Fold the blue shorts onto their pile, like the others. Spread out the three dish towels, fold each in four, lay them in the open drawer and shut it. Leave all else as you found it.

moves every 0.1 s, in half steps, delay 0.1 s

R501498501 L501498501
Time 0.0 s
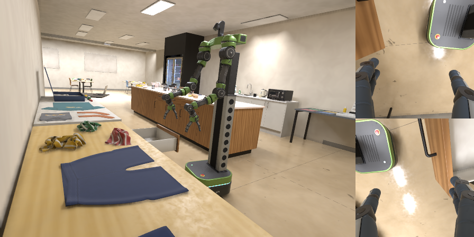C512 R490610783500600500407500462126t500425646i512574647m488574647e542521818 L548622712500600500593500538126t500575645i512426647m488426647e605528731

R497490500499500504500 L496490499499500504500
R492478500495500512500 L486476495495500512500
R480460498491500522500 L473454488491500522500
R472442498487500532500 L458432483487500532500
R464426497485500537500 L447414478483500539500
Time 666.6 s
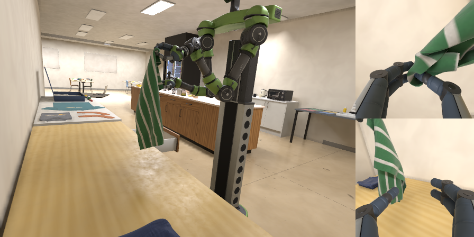C512 R470514580444514418417492556059t500462645i512538646m488537646e569522658 L470467515407500462522582447000t500506641i512491645m488491644e574517555

hold
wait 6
R510500493500502500500 L504500496500496500500
R515500484499504501500 L507502493501492499500
R527502471497508500500 L509506487503486497500
R534502460496512502500 L511508483503480497500
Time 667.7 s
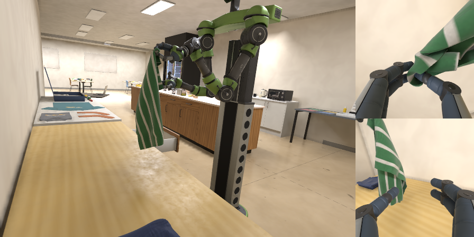C512 R471514579443514419418492557059t500462645i512538646m488537646e570521658 L470467514408501460524582448000t500506641i512491645m488491644e574517555

R539502454494514500500 L510510480504478496500
R542502451493514502500 L512510478504476496500
R542504451494514500500 L513512477504476496500
R542504451496514502500 L513512477503474494500
R540504450496514502500 L512512478503474494500
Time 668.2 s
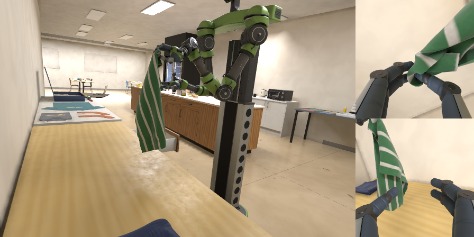C512 R478515570435511424424493564059t500462645i512538646m488537646e574519667 L472470510415505447533582454000t500506641i512491645m488491644e571516555

R542502449494514503500 L512512478503474494500
R542504449493514502500 L512510478504476496500
R543504450494514500500 L512510478504476496500
R542504451494512500500 L513510477504476496500
R542502451496512502500 L512512478504476496500
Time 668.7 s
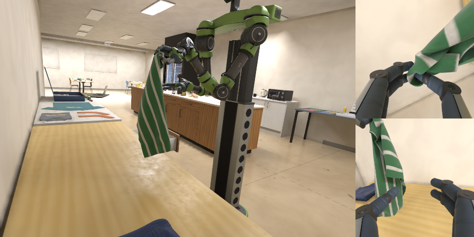C512 R486516559428507432431495572059t500462645i512538646m488537646e568519677 L474473505427509432544582463000t500506641i512491645m488491644e567514556

R536502457496510502500 L510510480504478496500
R530500465496510502500 L509508484503482497500
R520498478
L507500495501494499500
hold
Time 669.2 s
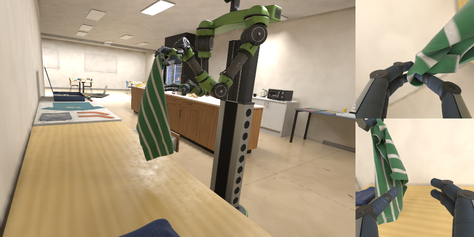C512 R491516552424505436436496576059t500462645i512538646m488537646e562519678 L475474501435512425549581470000t500506641i512491645m488491644e565513555

hold
hold
hold
hold
hold
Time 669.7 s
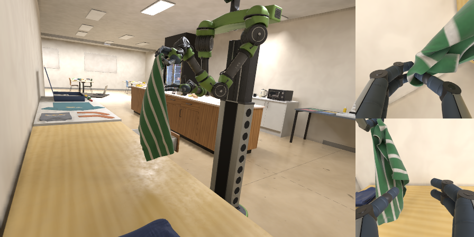C512 R491516552424505436436497576059t500462645i512538646m488537646e561520678 L476474501435512425550581470000t500506641i512491645m488491644e565513555

hold
hold
hold
hold
hold
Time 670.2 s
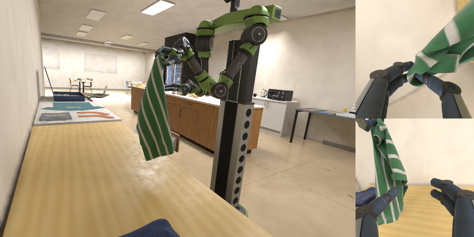C512 R491516552424505436436497576059t500462645i512538646m488537646e562520678 L476474501435512425550581470000t500506641i512491645m488491644e565513555

hold
hold
hold
hold
hold
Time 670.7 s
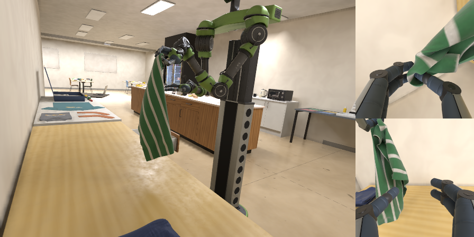C512 R491516552424505436436497576059t500462645i512538646m488537646e562520678 L476474501435512425550581470000t500506641i512491645m488491644e565513555

hold
hold
hold
hold
hold
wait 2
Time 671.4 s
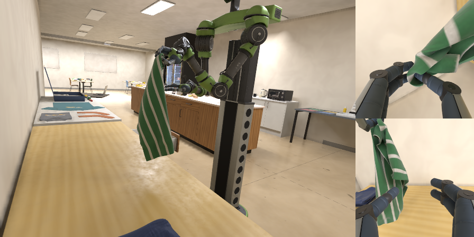C512 R491516552424505436436497576059t500462645i512538646m488537646e562520678 L476474501435512425550581470000t500506641i512491645m488491644e565513555

hold
hold
hold
hold
hold
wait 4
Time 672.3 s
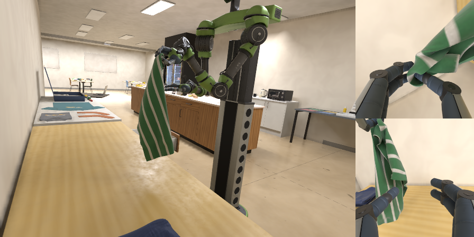C512 R491516552424505436436497576059t500462645i512538646m488537646e562520678 L476474501435512425550581470000t500506641i512491645m488491644e565513555

hold
hold
hold
hold
R505502488
R506506476499498501500
